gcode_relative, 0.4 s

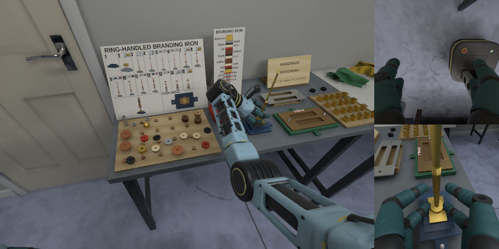R 566 -410 849, -11 -84 -53, -99 13 0, 26, tips 19 -21 131, 19 21 131, -19 18 132, -19 -17 133. L 251 370 788, 0 0 -100, 0 -100 0, 112, tips 19 66 131, 19 -66 131, -19 -66 131, -19 66 131. Base. Head -12 45. Camera 133 -16 1302, 69 -15 -71, -21 -98 0

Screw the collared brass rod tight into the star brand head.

T1 G91 G1 X0.5 Y0.5 Z1.4 A-0.1 B-0.5 C2.1 S31.9
T1 M100 (thumb) 0.0 -4.0 0.0
T1 M100 (index) 0.0 3.9 0.0
T1 M100 (middle) 0.0 13.1 3.3
T1 M100 (ring) 0.0 -13.0 3.0
